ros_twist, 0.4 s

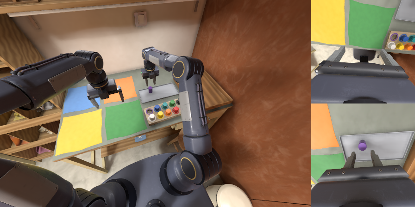R 632 -203 101, -1 0 -100, -1 -100 0, 46. L 441 67 228, 0 0 -100, 0 -100 0, 110. Base. Camera 44 -26 673, 57 -21 -80, -34 -94 0

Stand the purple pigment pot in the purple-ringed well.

right_twist: {linear: {x: 0.014, y: 0.003, z: -0.049}, angular: {x: 0.00, y: 0.00, z: 0.00}}
right_gripper: {position: 0.046}
left_twist: {linear: {x: -0.001, y: 0.000, z: 0.000}, angular: {x: 0.00, y: 0.00, z: 0.00}}
left_gripper: {position: 0.110}
cmd_vel: {linear: {x: 0.000, y: 0.000}, angular: {z: 0.000}}
